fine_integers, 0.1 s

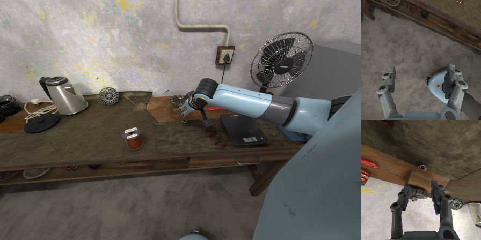R 425 -470 98, 56 -32 -77, 31 94 -17, 48. L 489 247 161, 34 -18 -92, -41 -91 3, 104. Camera 126 -65 472, 49 -58 -65, -77 -64 0
42469,-46952,9802,3199,24544,-3437,4835,48922,24697,16133,29128,-6088,5799,10400

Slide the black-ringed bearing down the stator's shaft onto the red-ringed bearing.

42616,-47110,9266,3518,25132,-3200,4835,48916,24712,16129,29126,-6087,5802,10400
